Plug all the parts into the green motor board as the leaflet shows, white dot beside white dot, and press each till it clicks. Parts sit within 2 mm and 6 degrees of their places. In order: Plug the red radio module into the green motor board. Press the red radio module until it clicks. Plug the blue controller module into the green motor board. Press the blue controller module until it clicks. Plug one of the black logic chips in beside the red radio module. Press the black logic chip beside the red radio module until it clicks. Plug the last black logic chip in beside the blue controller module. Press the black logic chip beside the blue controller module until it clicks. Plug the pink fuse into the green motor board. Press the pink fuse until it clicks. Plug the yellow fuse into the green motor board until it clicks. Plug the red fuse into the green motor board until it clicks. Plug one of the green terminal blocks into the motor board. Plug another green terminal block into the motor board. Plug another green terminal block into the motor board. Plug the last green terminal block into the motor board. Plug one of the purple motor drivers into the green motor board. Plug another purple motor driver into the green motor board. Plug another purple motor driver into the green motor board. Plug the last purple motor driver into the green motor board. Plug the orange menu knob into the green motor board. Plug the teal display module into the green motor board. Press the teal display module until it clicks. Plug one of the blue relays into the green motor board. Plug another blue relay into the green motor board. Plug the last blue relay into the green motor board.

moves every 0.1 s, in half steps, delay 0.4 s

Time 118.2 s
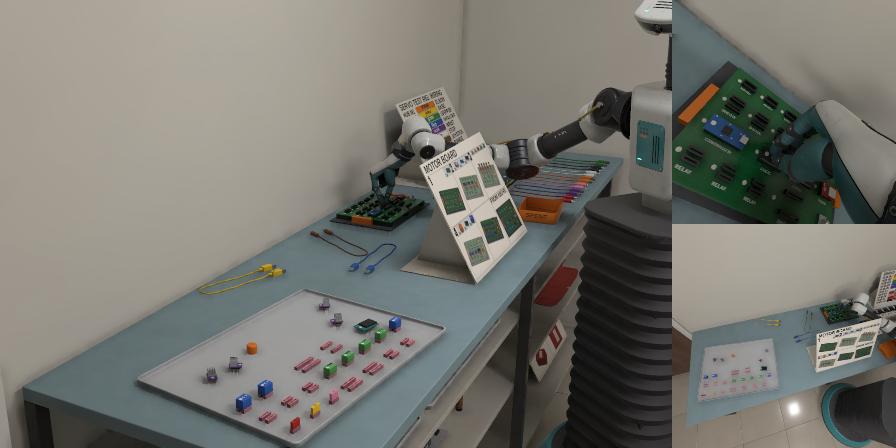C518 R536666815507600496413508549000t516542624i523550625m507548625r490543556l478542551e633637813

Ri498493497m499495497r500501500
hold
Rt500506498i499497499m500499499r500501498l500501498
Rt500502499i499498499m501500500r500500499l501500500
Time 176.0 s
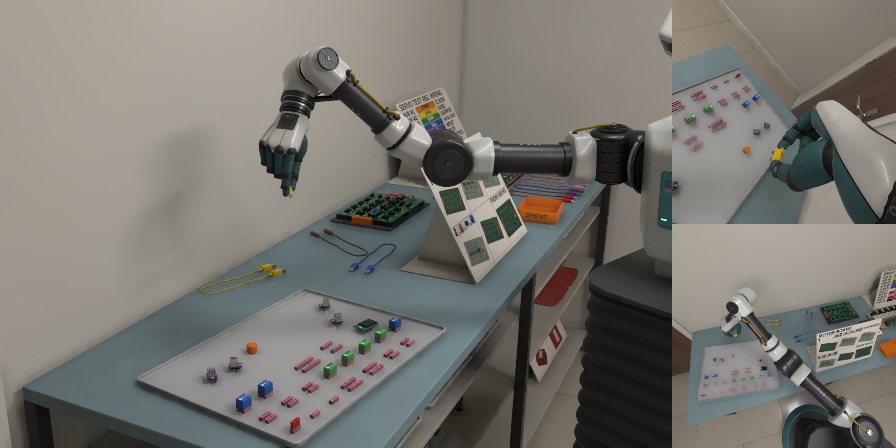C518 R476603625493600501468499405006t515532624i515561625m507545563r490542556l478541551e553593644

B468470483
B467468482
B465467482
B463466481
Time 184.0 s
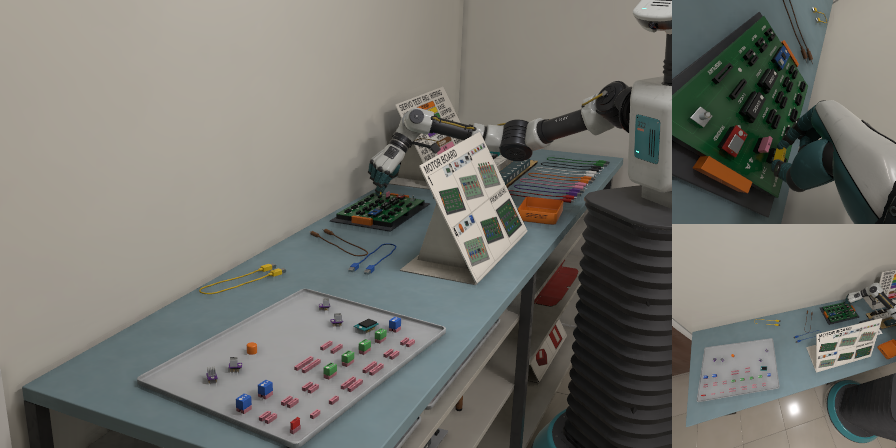C518 R535669842470594516449499414004t513534624i516561625m507545563r490543556l478542551e634628831

R506512500t507532486i506469485
R506514500
hold
hold
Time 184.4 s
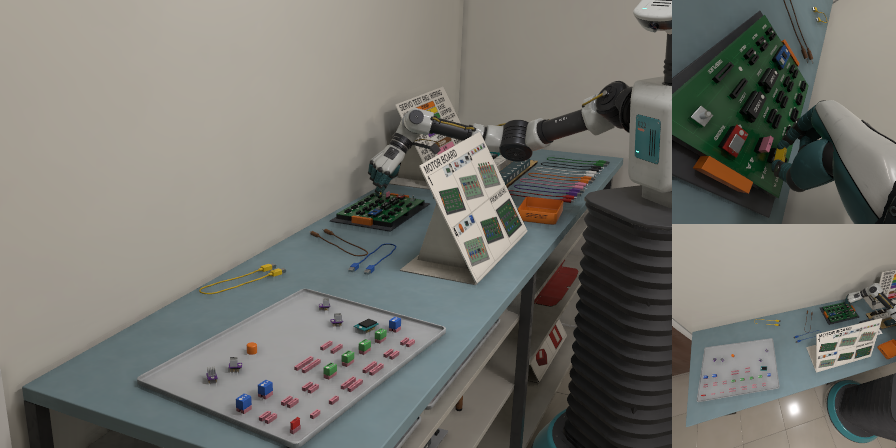C518 R535669842470594516449499414004t513534624i516561625m507545563r490543556l478542551e634628831

hold
R503504500t506525491i504476490
R503500500t502509498i501491498
Rt499499500i499501500
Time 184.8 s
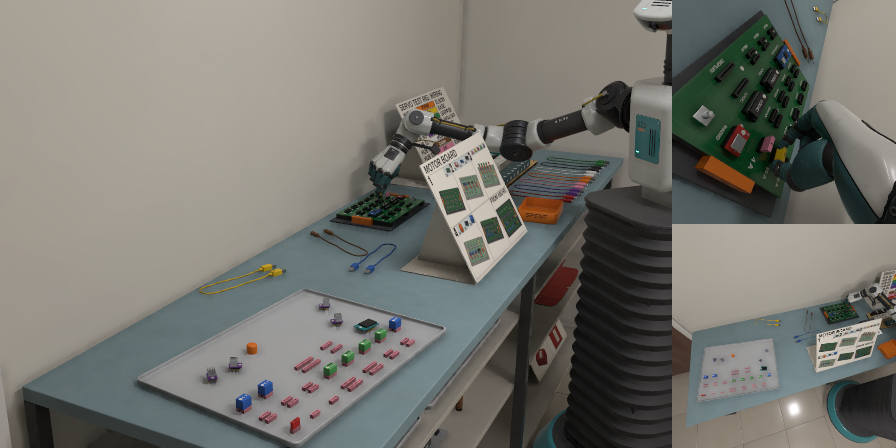C518 R535670842470594516449499414004t513534624i516561625m507545563r490543556l478542551e634629831

R504500498t499497500i498503500
R504494498t500496499i500504499
R504484498
R504472498
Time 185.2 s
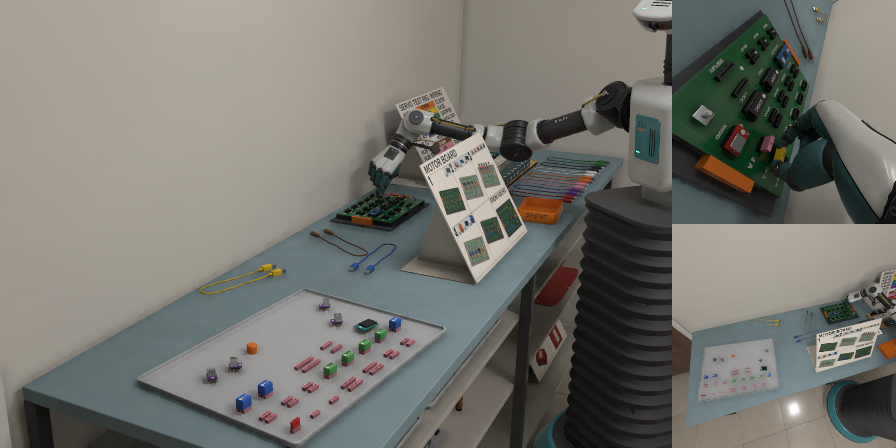C518 R535670842471594516449499414005t514533624i516561626m507545563r490543556l478542551e634628831

R504464498t501498500m500499505r500499502l500499501
R504460498t501498501i499501501m500498507r500498506l501497503
R504462498t501499501m499499508r500498504l501497505
R503472500m499500506r500499507l501498505
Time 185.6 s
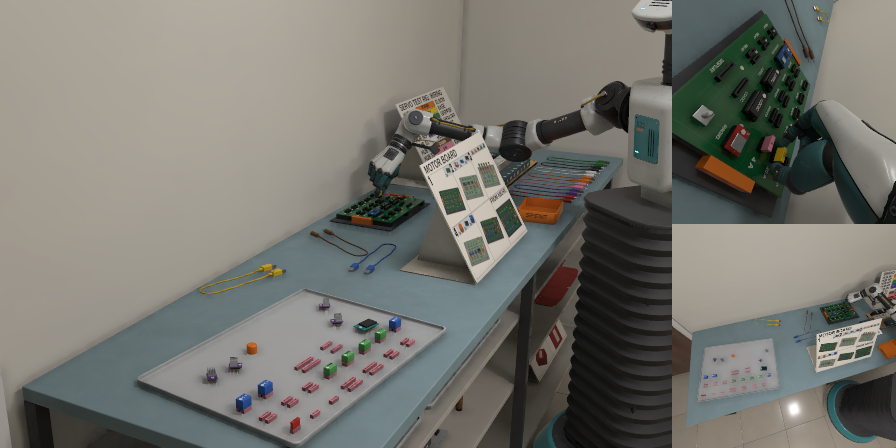C518 R535669842471594516449499414011t513529623i516565625m507545563r490543556l478542551e634628832

Rm500501504r500499505
R504494498m500500502l500501503
Rm500500502r500500502l500500502
Rr500500501
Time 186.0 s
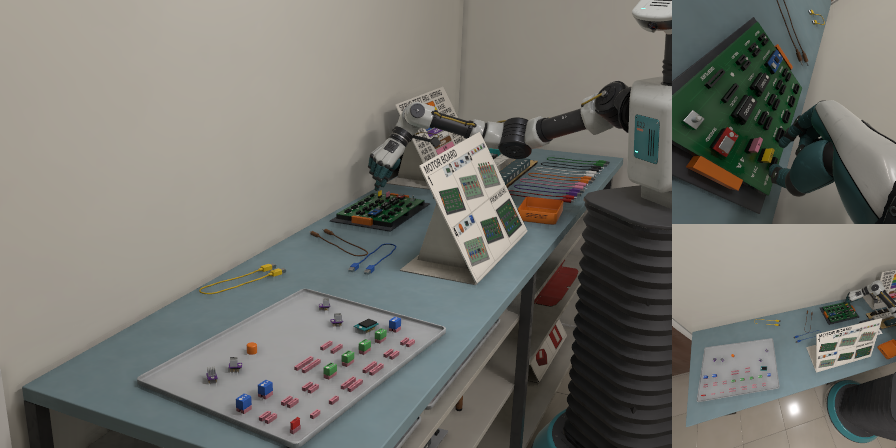C518 R535663842471594516449499414013t514527624i515567626m506543570r490541560l478539555e634626833

R504484498
R504466498l501500501
R504438496500502497500
R504418490500502494500
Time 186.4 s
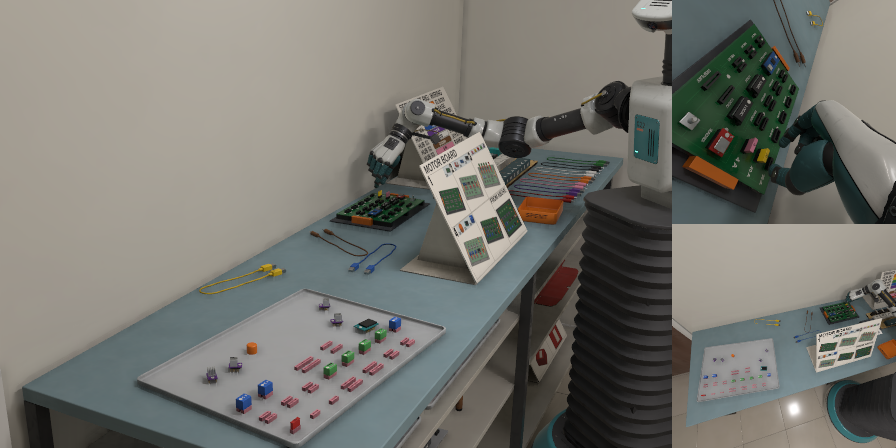C518 R535662842471594516449499414013t514527624i515567626m506543574r490540565l478539559e634626833

R503400484498504493500
R502392477495504490500
R499386472495506487500
R494388465494508486500
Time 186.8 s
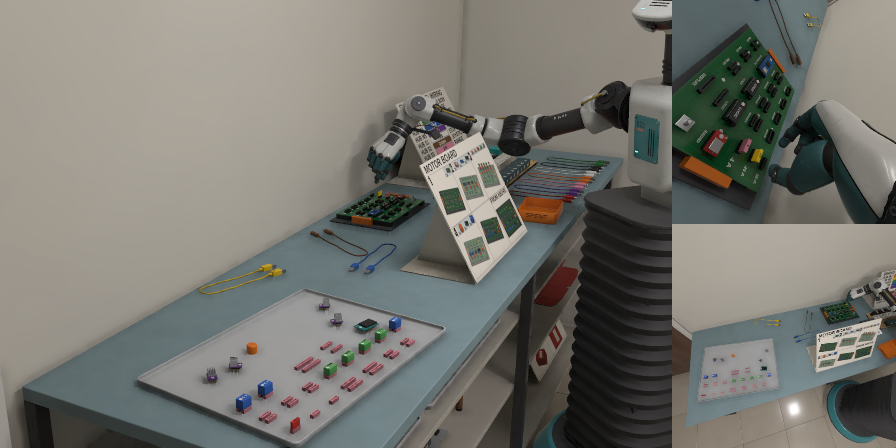C518 R535655842472595516448500414013t514527624i515567626m506543574r490540566l479539560e633623833

R491390457494508486500
R488394451492508488500
R487396445492504490500
R489402444495502493500
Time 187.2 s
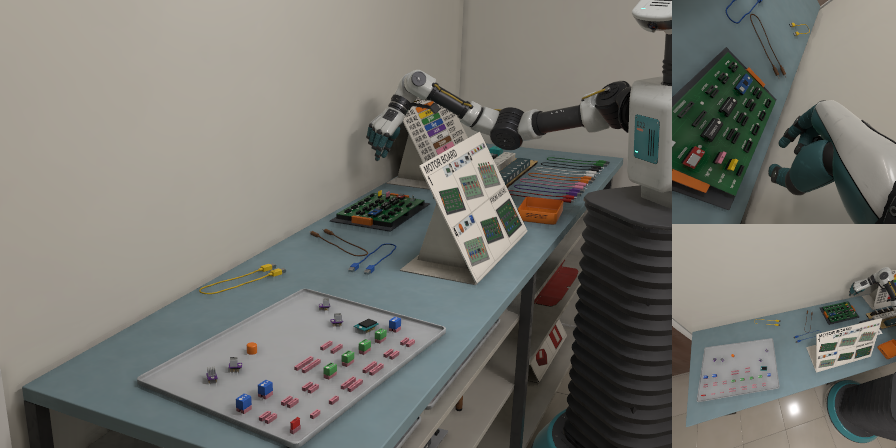C518 R535636838479597515446501416013t514527624i515567626m506543574r490540566l479539560e623616826

R490410445497500494500
R492424452
R496446466
R501470482500498500500
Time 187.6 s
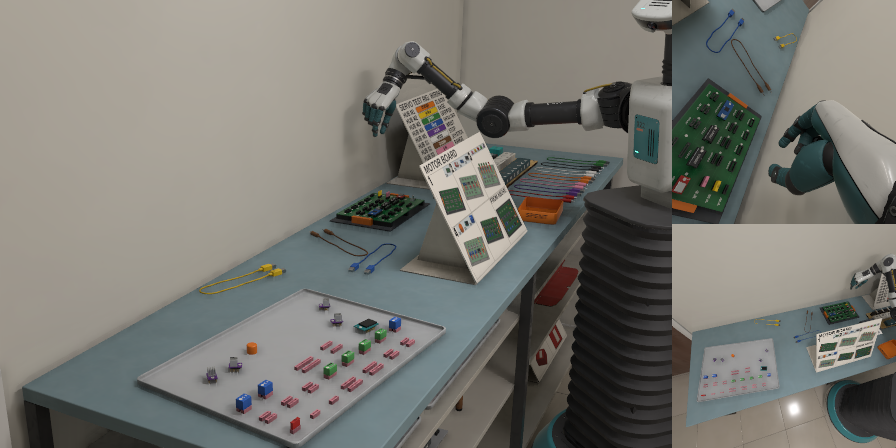C518 R532617829487599510442501418013t514527624i515567626m506543574r490540566l479539560e612602813

hold
hold
hold
hold
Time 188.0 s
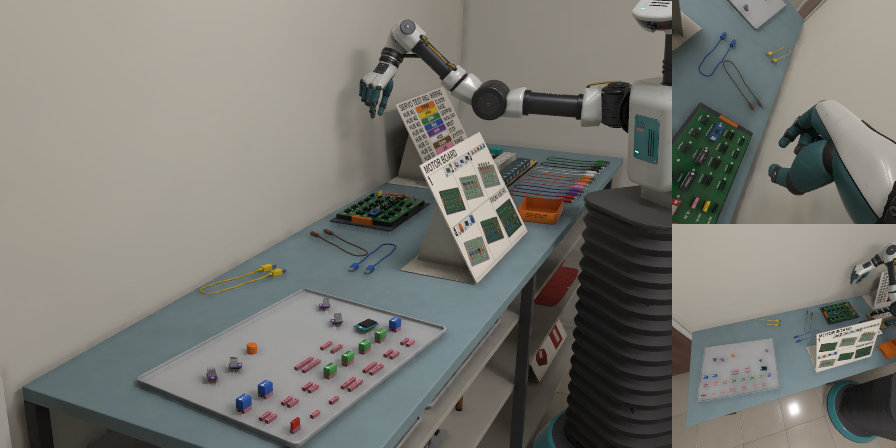C518 R530604821489599509442501418013t514527624i515567626m506543574r490540566l479539560e608592806

B502502501
B506507503
B511513505
B516518507
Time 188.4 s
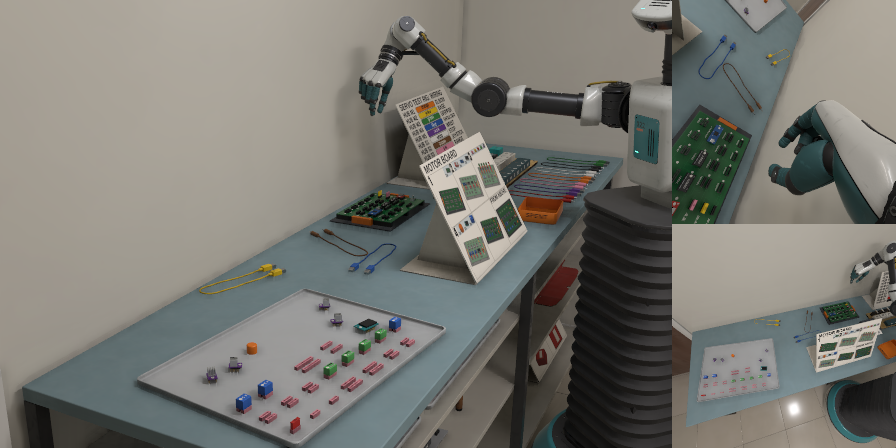C518 R530604821489599509443501418013t514527624i515567626m506543574r490540566l479539560e608592806

B521523509
B525528511
B529533512
B533536514
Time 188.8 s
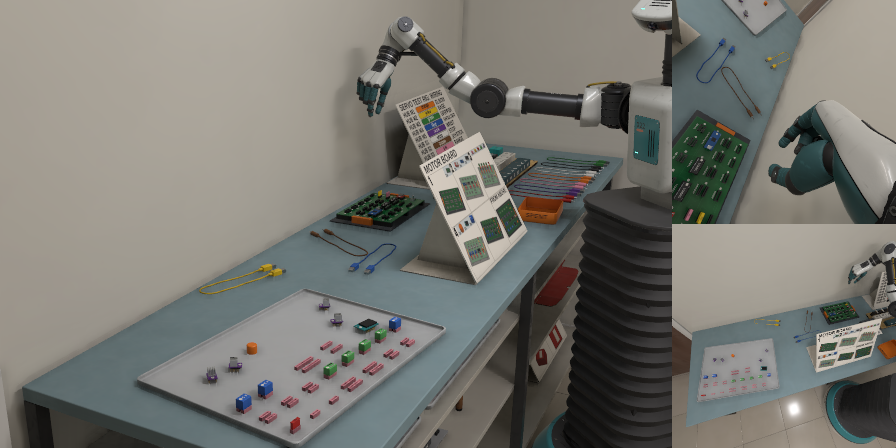C518 R527603813489599508444501417013t514527624i515567626m506543574r490540566l479539560e605592799

B537541516
B539544517
B542547518
B544550520
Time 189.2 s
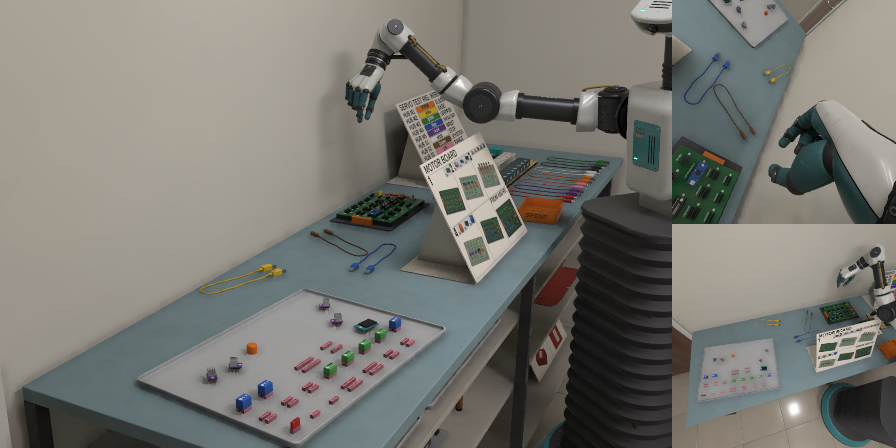C518 R517604790488599508447501415013t514527624i515567626m506543574r490540566l479539560e596592779

B547553521
B548555521
B550557521
B550557522
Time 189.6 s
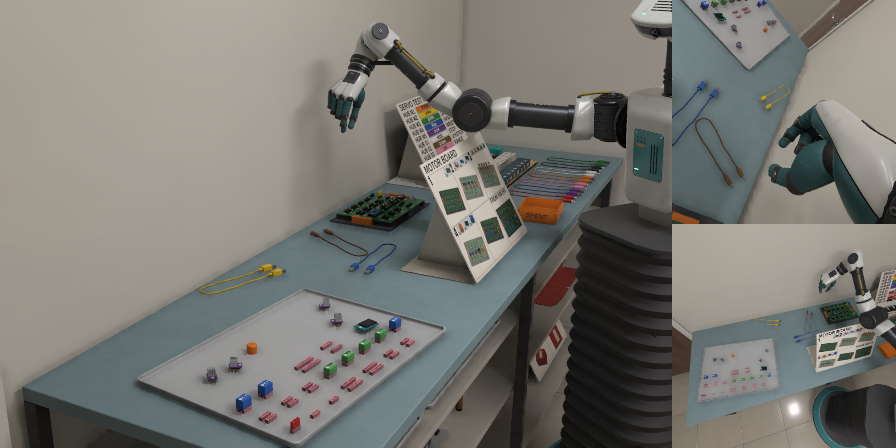C518 R504604756488599507452501412013t514527624i515567626m506543574r490540566l479539560e584592749

B551558523
B549557522
B549556521
B548555521
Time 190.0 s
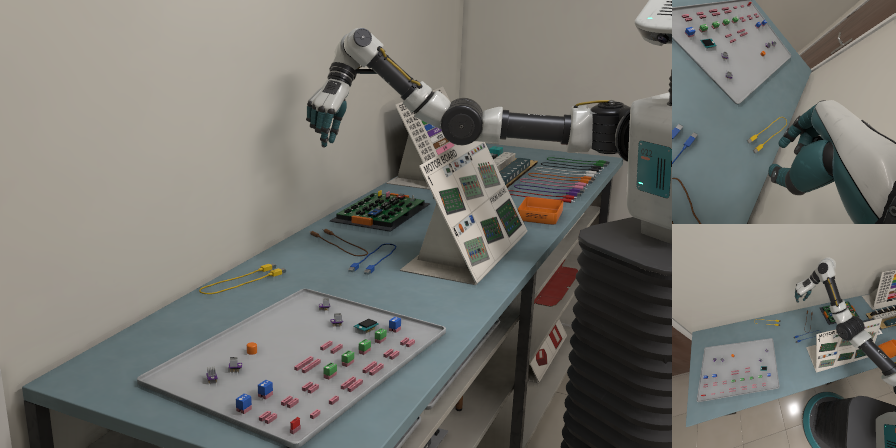C518 R492604714488599507457501410013t514527624i515567626m506543574r490540566l479539560e572592712

B547553521
B545551520
B542548519
B540546518
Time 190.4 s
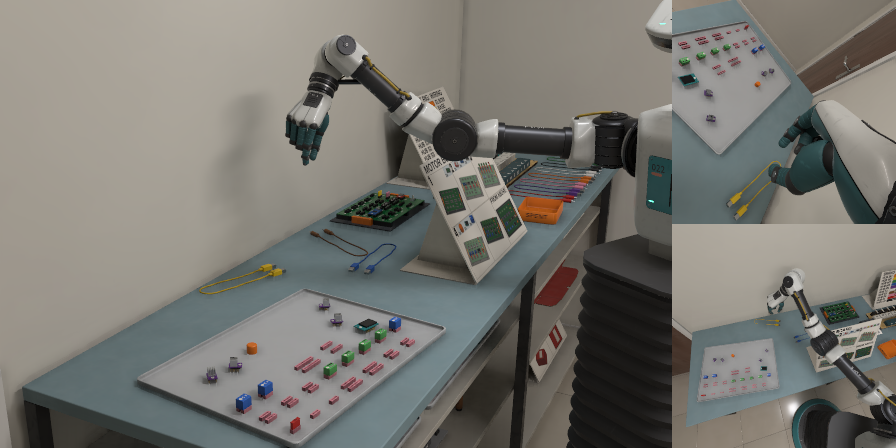C518 R481604667487599506464501407013t514527624i515567626m506543574r490540566l479539560e562592675

B537542516
B534538514
B529533513
B525528511
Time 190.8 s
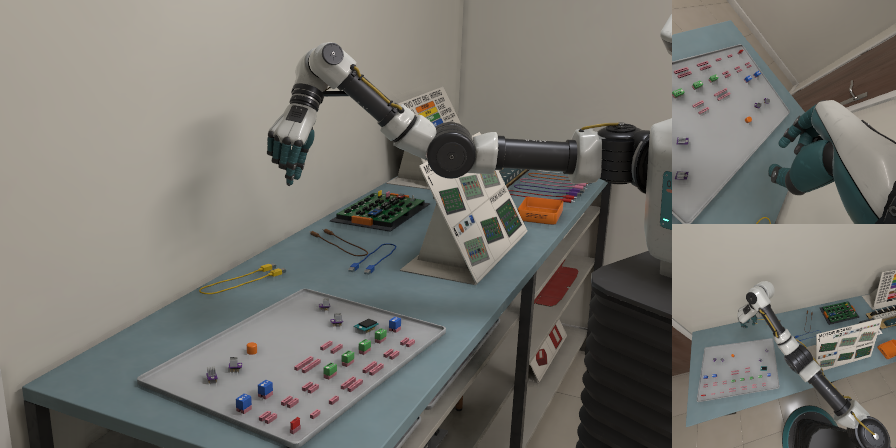C518 R475604630487599505469501405013t514527624i515567626m506543574r490540566l479539560e555592642

B521523509
B516518507
B511513505
B507508503
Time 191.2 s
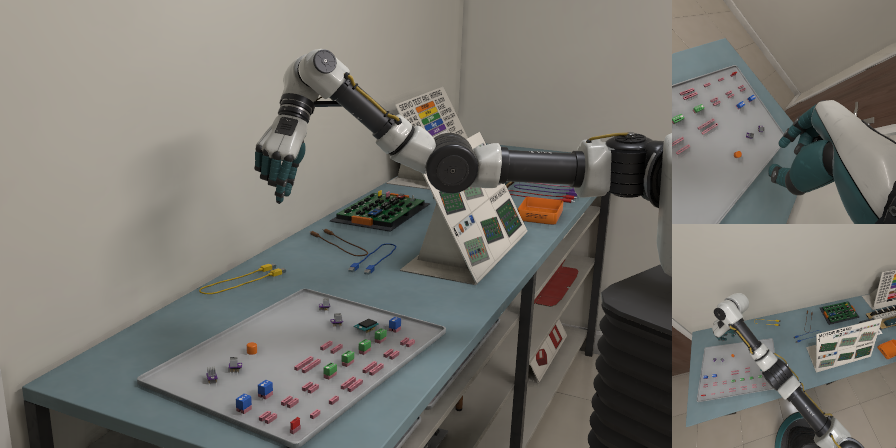C518 R473604607487599505472501404013t514527624i515567626m506543574r490540566l479539560e552592619

hold
hold
hold
hold
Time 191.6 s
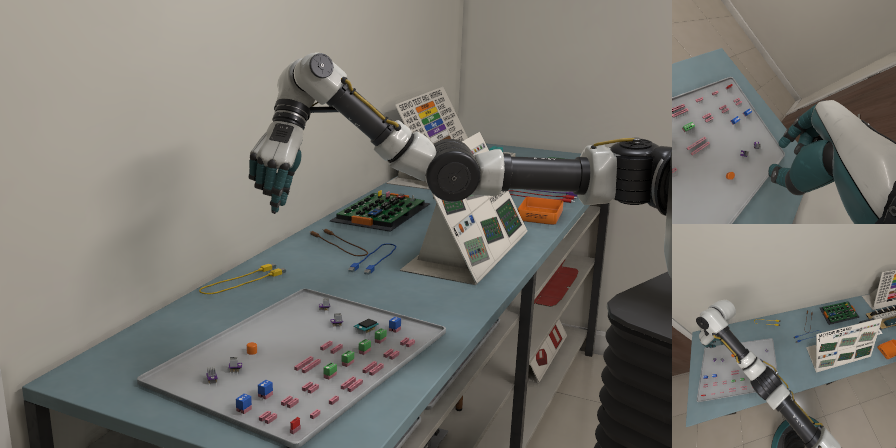C518 R472604597487599505473501404013t514527624i515567626m506543574r490540566l479539560e551592609

hold
hold
hold
hold
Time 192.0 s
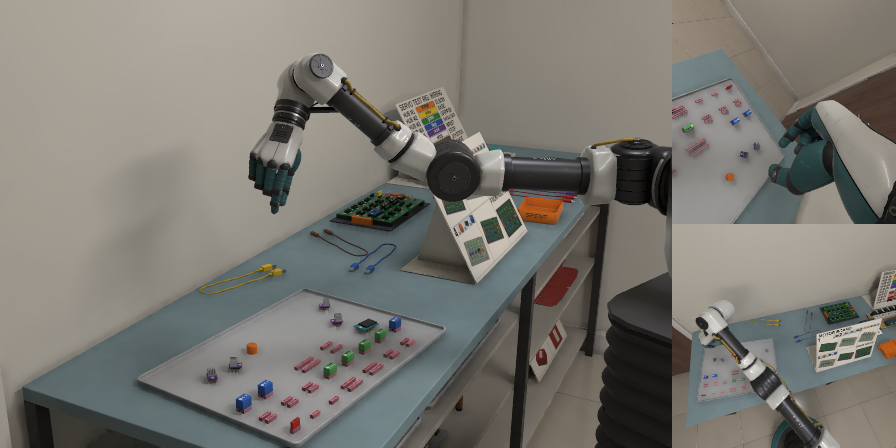C518 R472604597487599504473501404013t514527624i515567626m506543574r490540566l479539560e551592609

R503514476504504501500
R499532448510506501500
R496554418514508502500
R495562407514512505500
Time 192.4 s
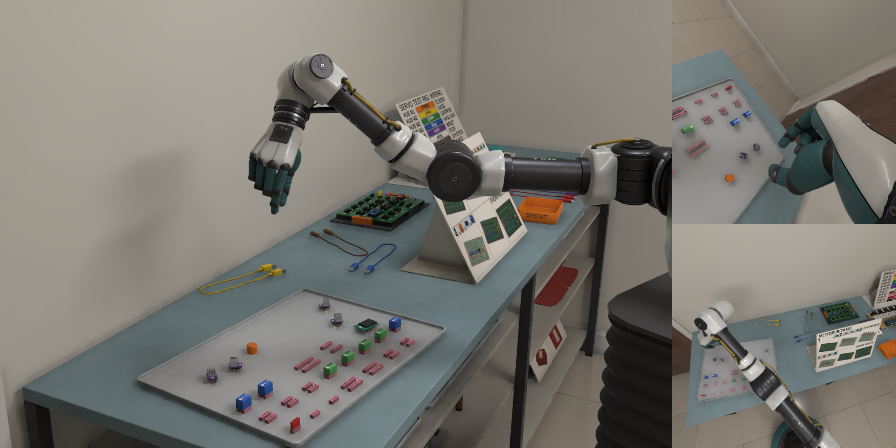C518 R472604597487599505473501404013t514527624i515567626m506543574r490540566l479539560e551592609

R499572402513514506500
R504576404512514508500
R508578405510512509500
R512582406511512512500
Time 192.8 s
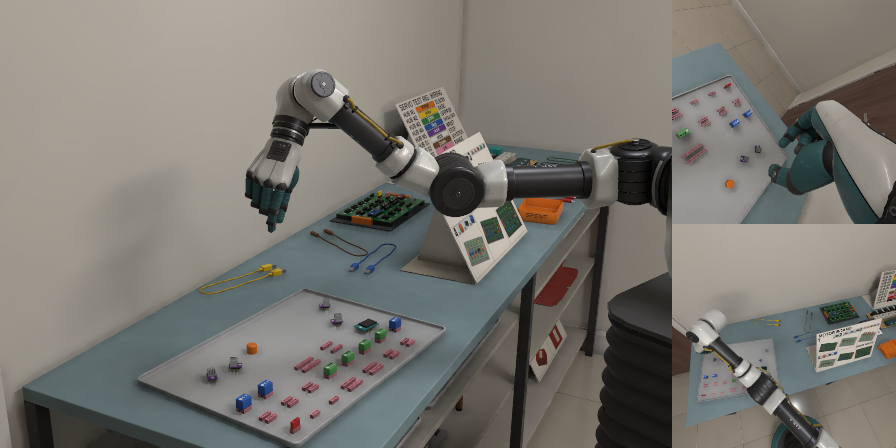C518 R470612584486598513468508405013t514527624i515567626m506543574r490540566l479539560e551600601

R517582407508512512500
R521582408505512515500
R527584408504512517500
R531584412504512520500
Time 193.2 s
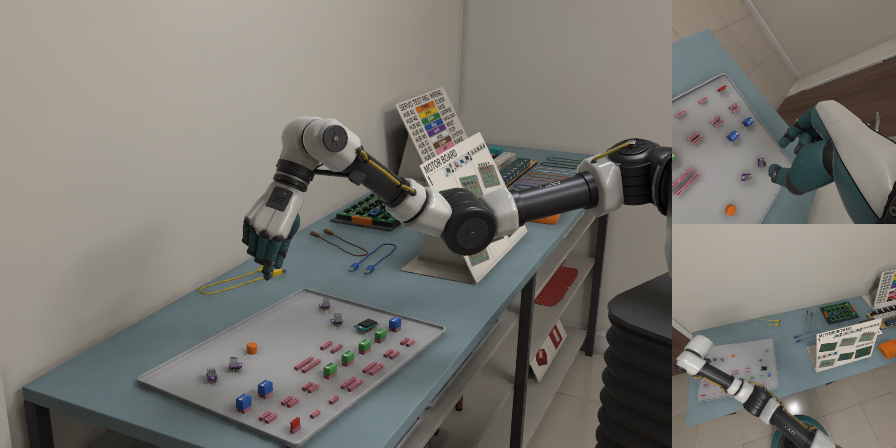C518 R471630564481596522459513410013t514527624i515567626m506543574r490540566l479539560e555615590

R537584415502512521500
R540584417501510523500
R542580424498508523500
R542576433498506523500
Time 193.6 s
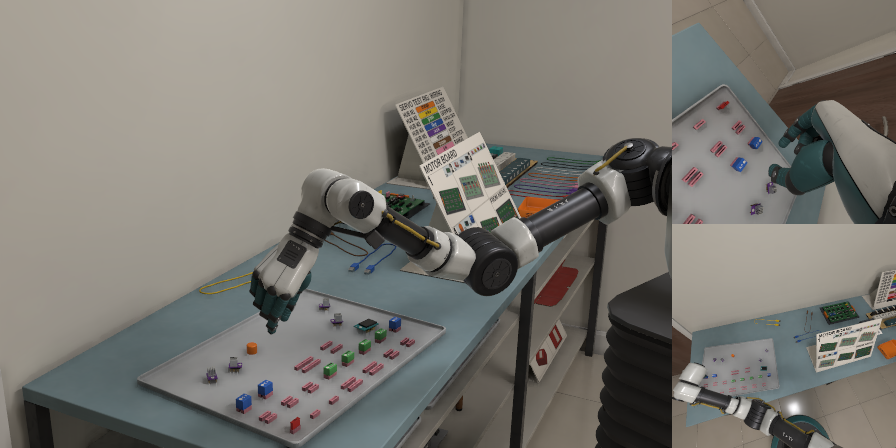C518 R474644549474593526451511413013t514527624i515567626m506543574r490540566l479539560e564630580

R533564452498504517500
R523552469501502511500
R511526488
hold
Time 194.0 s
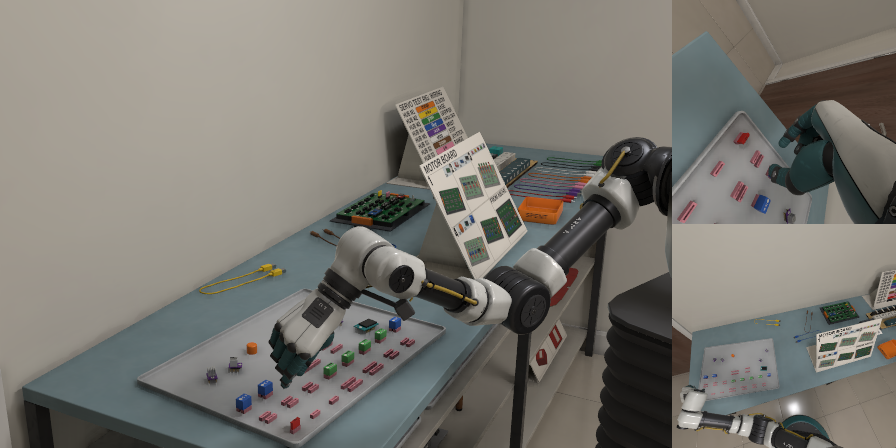C518 R482662533461588528445502417013t514527624i515567626m506543574r490540566l479539560e577644573

R503498500
hold
hold
hold
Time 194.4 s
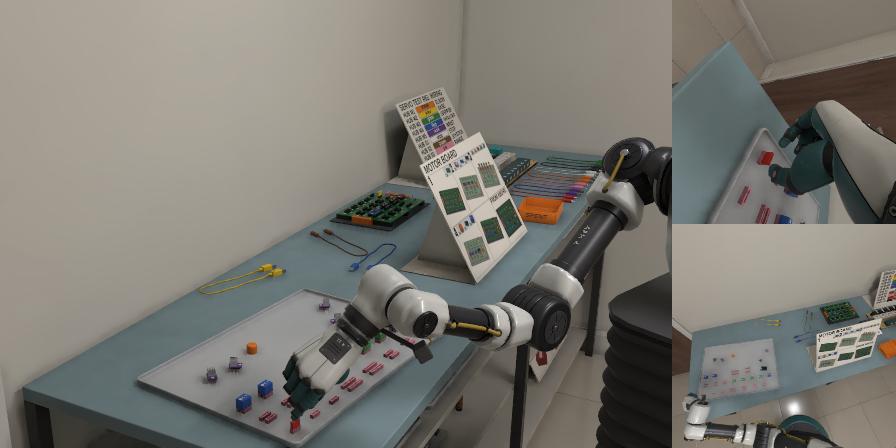C518 R483667531459587528444500417013t514527624i515567626m506543574r490540566l479539560e583648571

hold
R500496500
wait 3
R496508502499508501500
R492520503499514501500
R490524505
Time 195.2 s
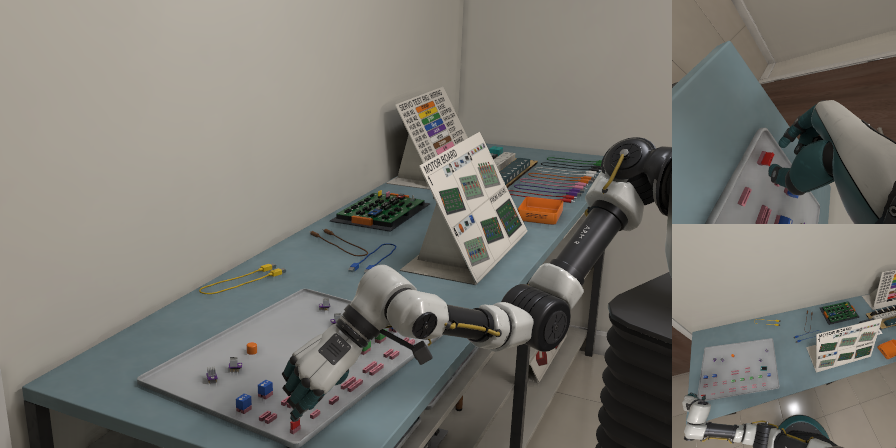C518 R483667531459587528444500417013t514527624i515567626m506543574r490540566l479539560e582648571

R492520506
R493514507
R497510506
hold
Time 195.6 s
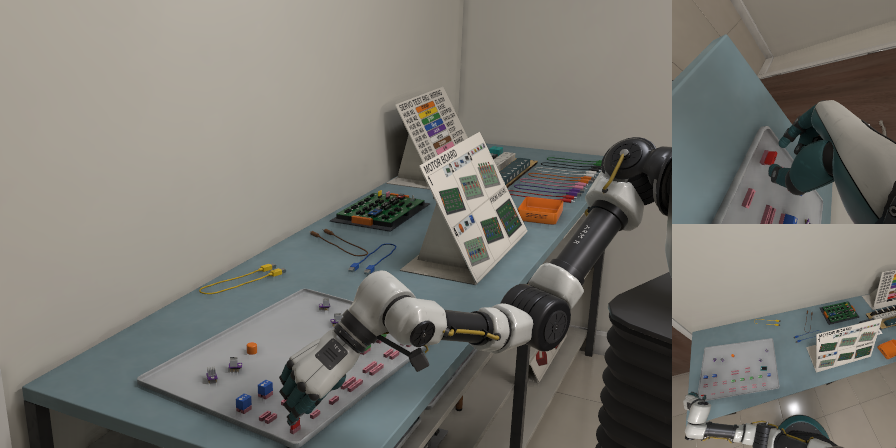C518 R482671531460587530439500421013t514527624i515567626m506543574r490540566l479539560e582647571

hold
R503496500
hold
hold
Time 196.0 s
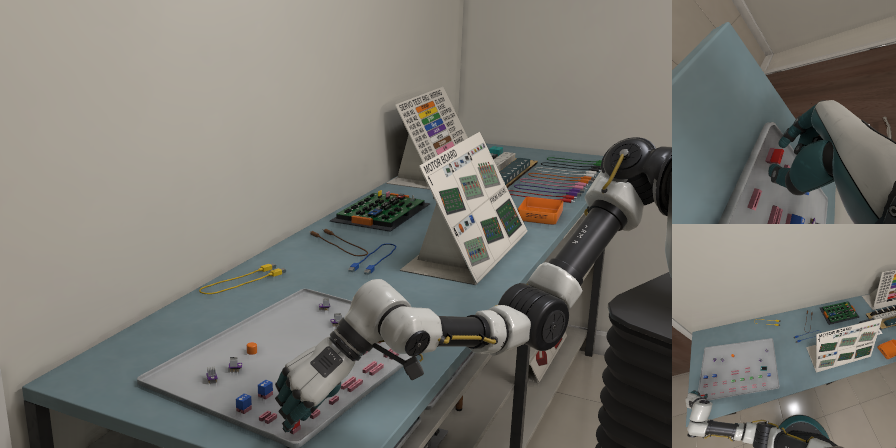C518 R480673532460587530439500421013t514527624i515567626m506543574r490540566l479539560e582648572

Rt500505500i500494500
hold
Rt501505500i501493500
Rt501500500i500497499
Rt501504499i501494498m500500499l500500499
Rt501509497i502490497m500500497r500500497l500500498
Rt501513496i502488496l500500497
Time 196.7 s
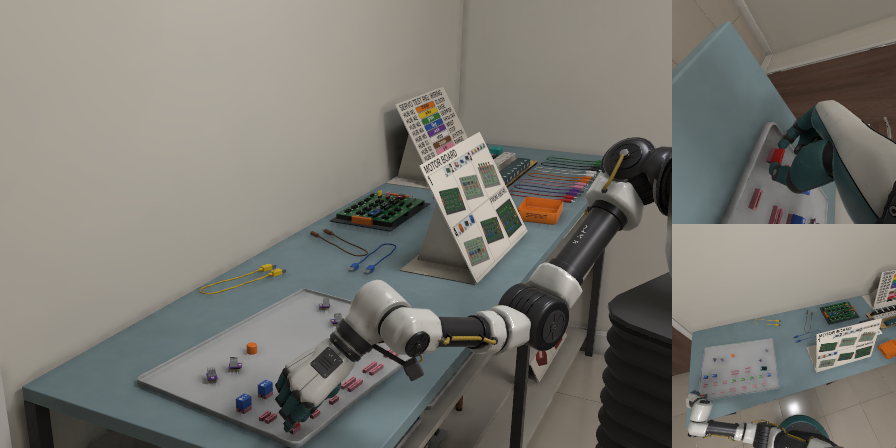C518 R480674532460587530439500421007t515531625i515563626m506543574r490540566l479539560e582648572

Rm500500497r500500497
R503494500m500500497r500500497l501501497
R503490500m500500497r500500497
R503484500m500500497r500500497l501501498
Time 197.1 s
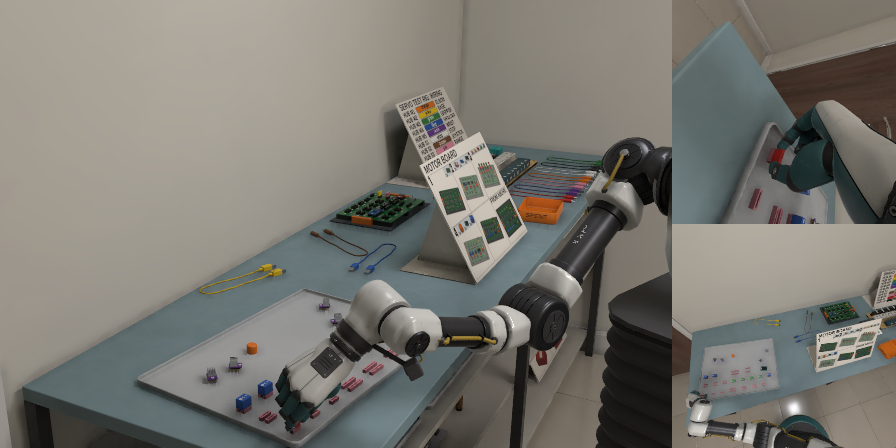C518 R480674532460587530439500421006t515531624i516561626m506544572r490540564l479539558e582648572

R503476500t500511497m500500497r500500497l500500498
R501464501
R499450504m500500497r500501497l500500498
R495432514500500494500
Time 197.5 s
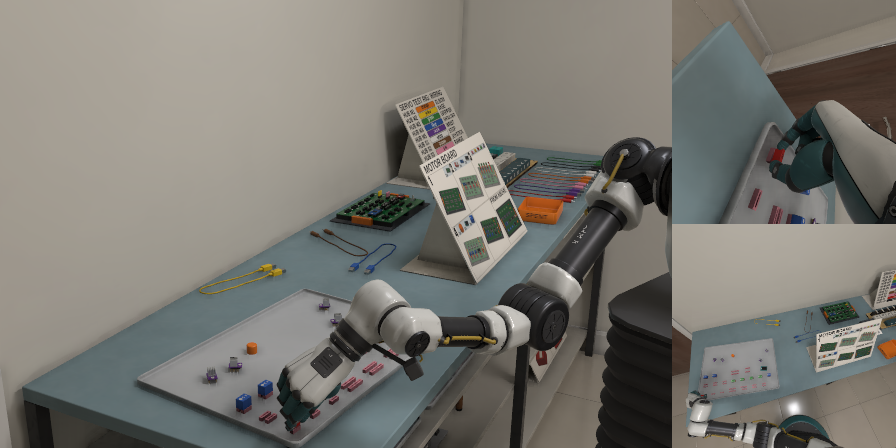C518 R480673532460587530439500421005t515532624i516560625m506544569r490540561l479540555e582648572

R487416529500496492500m500500497l500501498
R480406546499492486500
R475404561499490483500t502511497m500501498r499501499l500501499
R474406571498488482500
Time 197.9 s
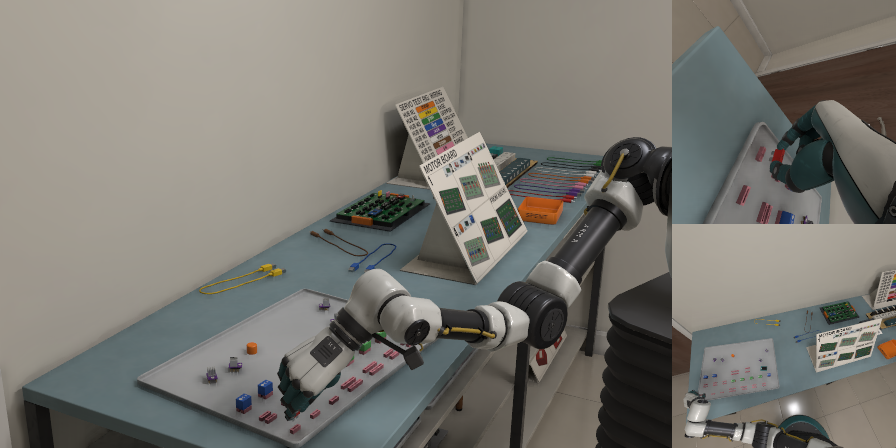C518 R480666533460587530439500421005t514532624i516560625m506544566r491541558l479540553e580645571

R474408576496486480500
R477412579496484480500
R481412580495482482500
R487412583495482485500
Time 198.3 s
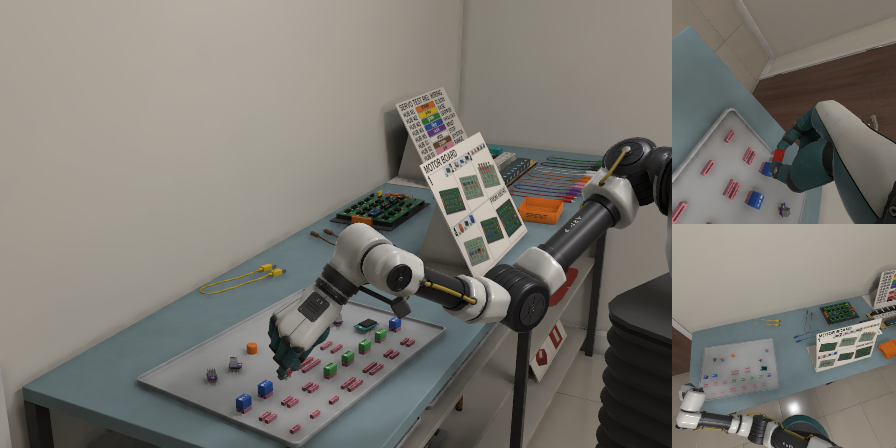C518 R475648544468591527445505417006t515531624i516560625m507545563r490542556l478541551e569635577

R491412584494484486500
R494412587492484488500
R497412587491484486500
R503416586491484489500
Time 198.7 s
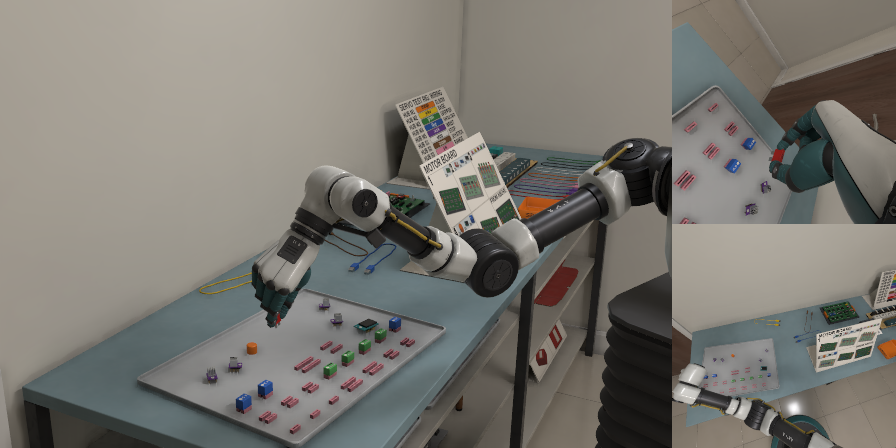C518 R471634557475594522454509412006t515531624i516560625m507545563r490542556l478541551e558622586

R508416583490486491500
R511424577490486493500
R513434566490488493500
R512454546493492496500
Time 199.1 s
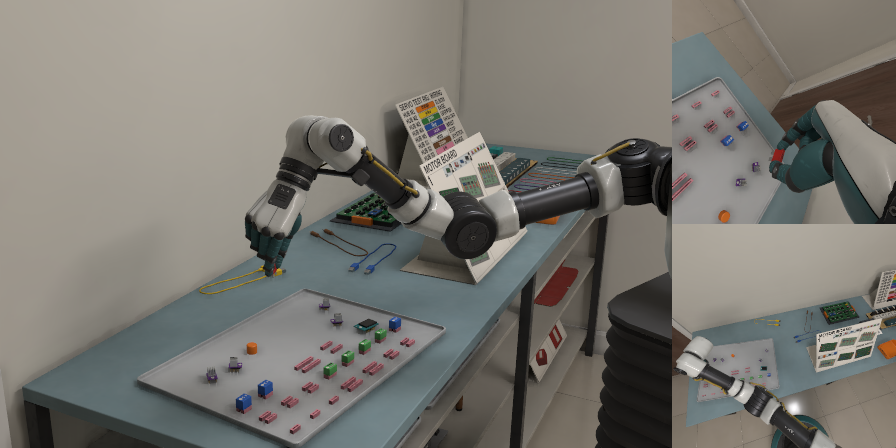C518 R470617575482597514465507406006t515531624i516560625m507545563r490542556l478541551e552607596

R510474522
hold
hold
hold
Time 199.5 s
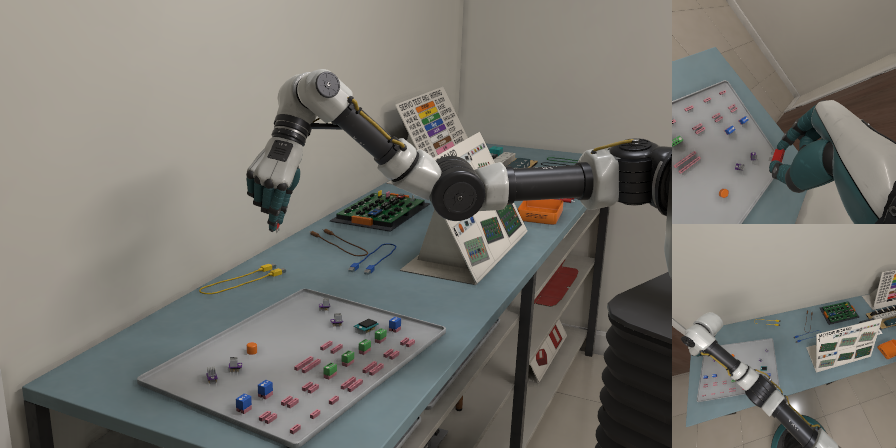C518 R471605586485599507473503404006t515531624i516560625m507545563r490542556l478541551e551595603

hold
hold
R507498501
hold
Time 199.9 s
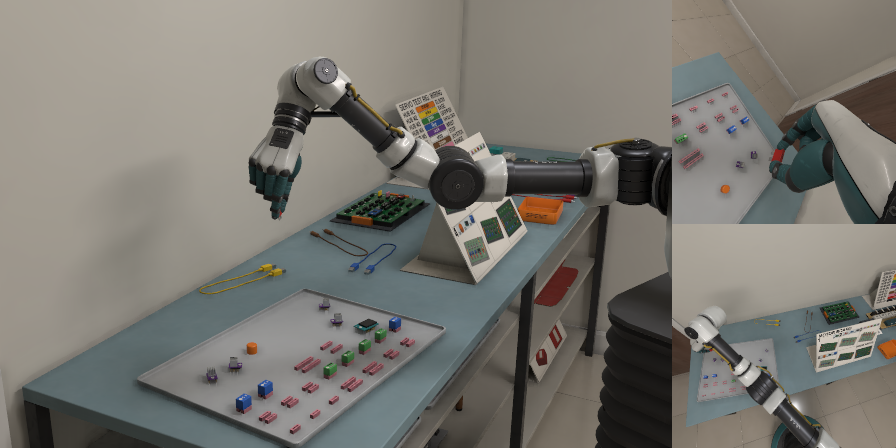C518 R472604588485599506473502404006t515531624i516560625m507545563r490542556l478541551e551594604

hold
hold
hold
B498498499
B496495498
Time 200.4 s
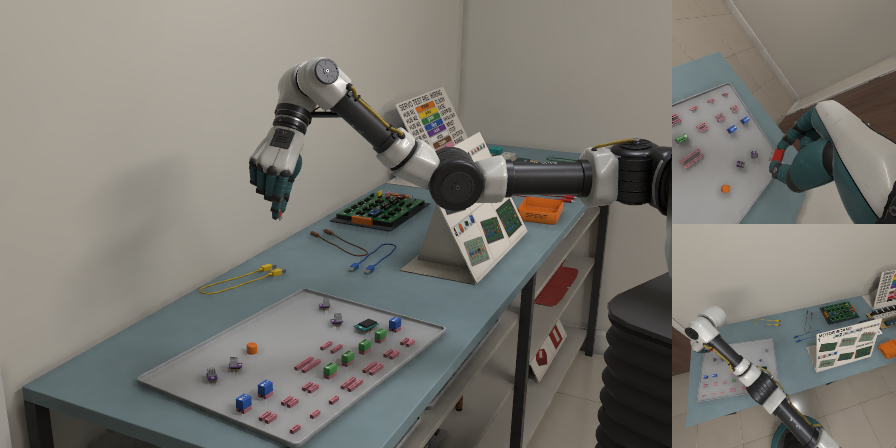C518 R472604588485599506473502404006t515531624i516560625m507545563r490542556l478541551e551595604

B493492497
B491490496
B488487494
B486485493
B484483493
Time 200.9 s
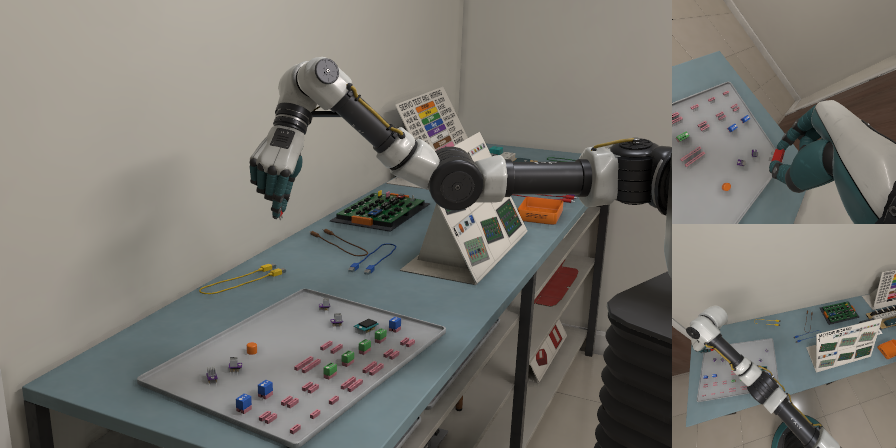C518 R472604591485599507473502404006t515531624i516560625m507545563r490542556l478541551e551595607

B482480492
B481478490
B479476489
B476473489
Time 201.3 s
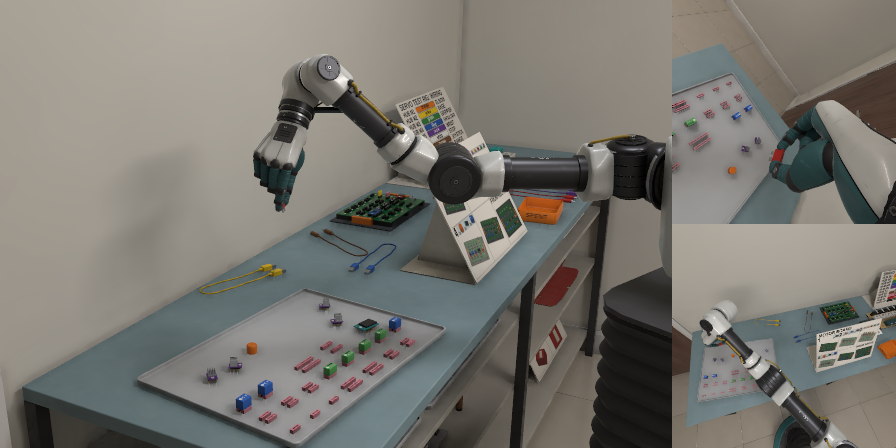C518 R473604605486599507471502404006t515531624i516560625m507545563r490542556l478541551e552595617

B474472488
B473470487
B472469486
B470467486
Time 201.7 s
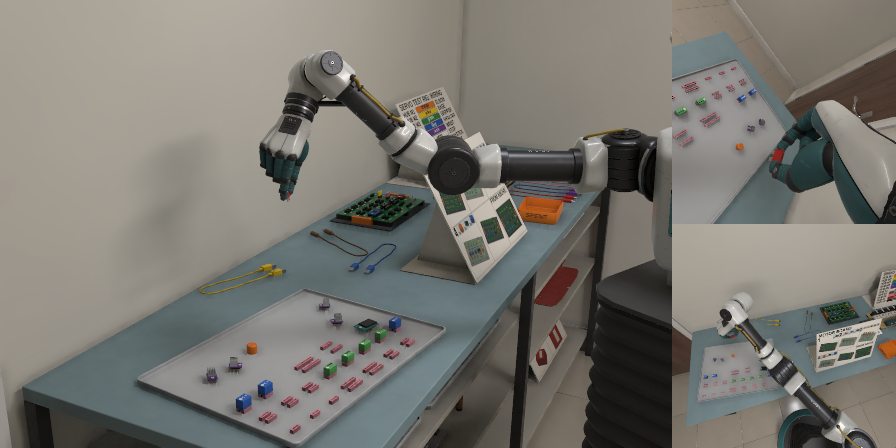C518 R475604622486599507468502405006t515531624i516560625m507545563r490542556l478541551e554595634

Rt500512497r500501500 B468465485
B468464484
B467463484
R506496500 B466463484
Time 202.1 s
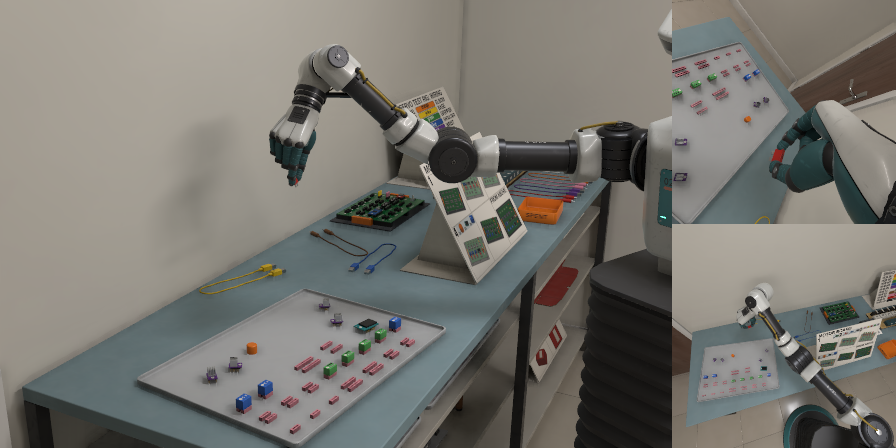C518 R479604651486599508464502407006t515531624i516560625m507545563r490542556l478541551e558595656

B464461483
B464461483
B464461483
B464461483
